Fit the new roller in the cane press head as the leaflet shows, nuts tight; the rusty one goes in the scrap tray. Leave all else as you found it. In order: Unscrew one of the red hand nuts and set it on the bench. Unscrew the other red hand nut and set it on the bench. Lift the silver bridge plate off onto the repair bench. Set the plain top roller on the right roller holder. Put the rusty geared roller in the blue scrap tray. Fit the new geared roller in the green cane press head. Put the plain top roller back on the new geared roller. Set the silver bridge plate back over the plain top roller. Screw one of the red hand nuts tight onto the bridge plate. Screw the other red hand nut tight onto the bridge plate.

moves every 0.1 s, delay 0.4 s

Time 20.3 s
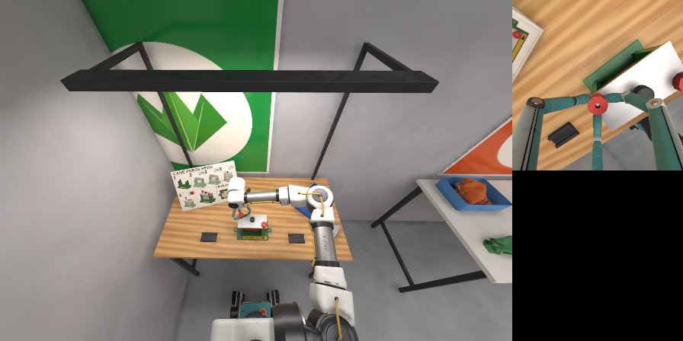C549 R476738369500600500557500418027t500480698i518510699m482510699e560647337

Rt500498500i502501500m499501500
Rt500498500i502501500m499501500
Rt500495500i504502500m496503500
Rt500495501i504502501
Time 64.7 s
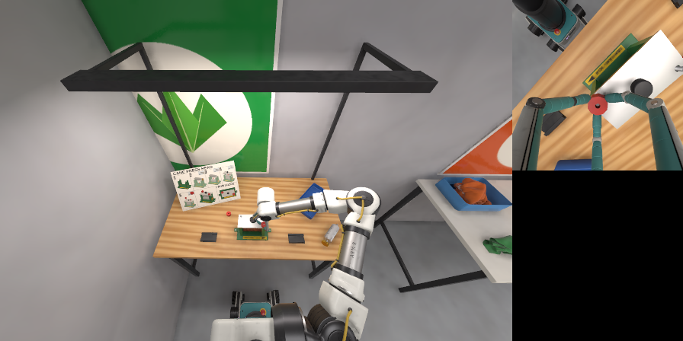C549 R510739354500600500456500590028t500480698i518510699m482510698e590632325

R498498499500423500500e505505499
R498498499500423500500
R498498499500423500500e504504499
R498498498500422500500
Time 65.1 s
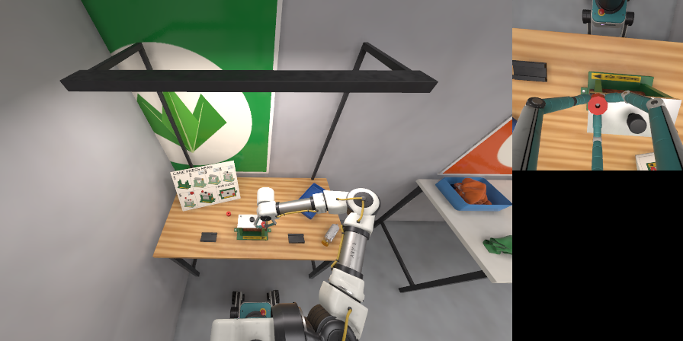C549 R509738354500600500403500524028t500480698i518510699m482510698e590634325

R498498498500422499500
R498498498500422499500e503505500
R499498498500422499500
R499498498500423500500e503503499
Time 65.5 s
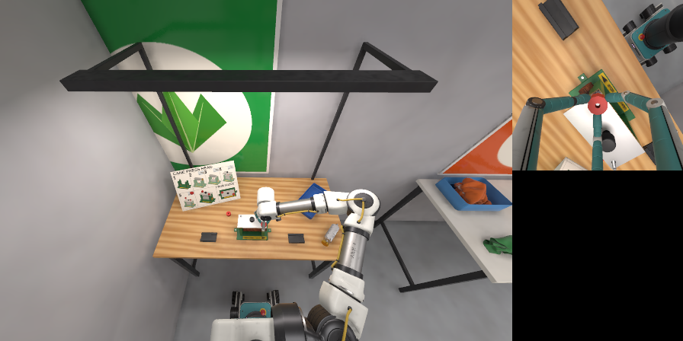C549 R509738354500600500419500441028t500480698i518510699m483510698e591636325

R499498498500423500500
R499498498500423500500e504504499
R499498498500422500500
R499498499500422500500e503503499
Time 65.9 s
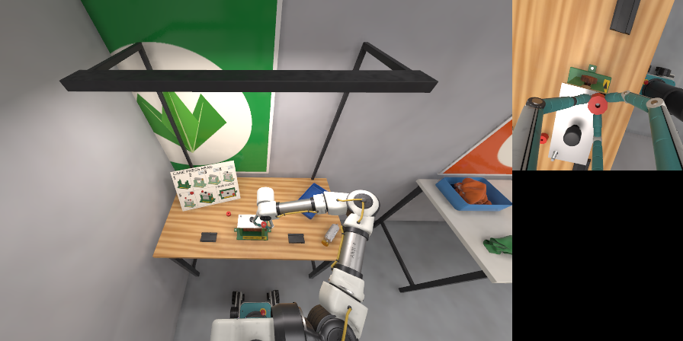C549 R509738354500600500494500400028t500480698i518510699m483510698e591637326

R499498499500426500500t500511497i486490495m514494495
R499498499500446500500t500504499i495497499m505498499
R499498498500468500500t500499500i501500500m499500500
Rt500498500i501501500m499500500
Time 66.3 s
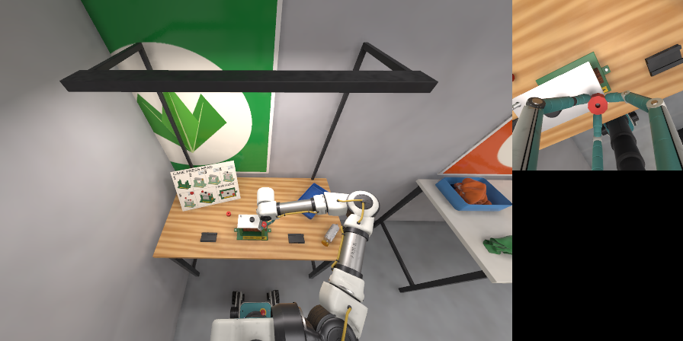C549 R509738354500600500572500431028t500480698i518510699m483510698e592639326

Rt500498500i501500500m499501500
R499499499t500498500i501500500m498502500
Rt500495500i504502500m496503500
Rm495503500
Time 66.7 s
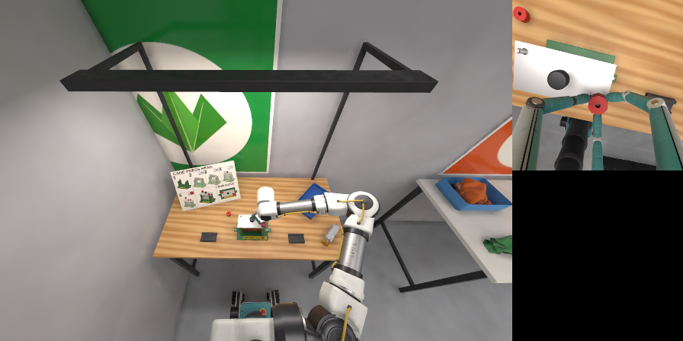C549 R509738354500600500596500473032t500478699i520511699m481510699e592639326

Rt500496501i503502500
R499499499500513500500
R499499499500536500500e501498499
R499499499500558500500
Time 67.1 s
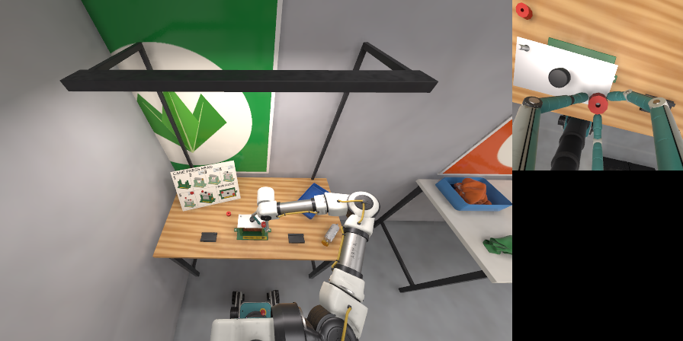C549 R509738354500600500596500473040t500473699i524513699m477513699e593639326

R499499499501571500500e499495499
R499499499501576500500
R499499499500577500500e499495499
R499499499500578500500
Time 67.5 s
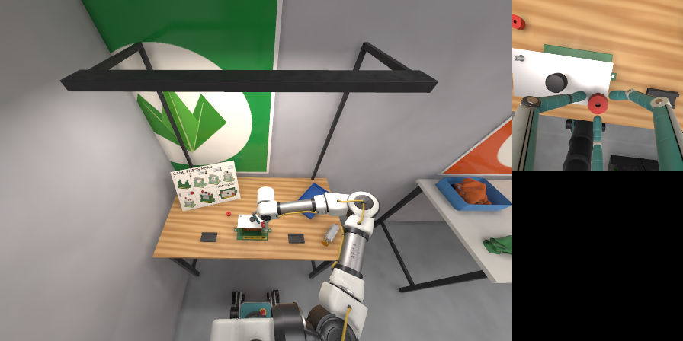C549 R509738354500600500584500446044t500471700i525514699m475514699e592639326

R499499499500578500500
R499499499500578500500e498497500
R499499499500577500500
R499498499500577500500e499494499
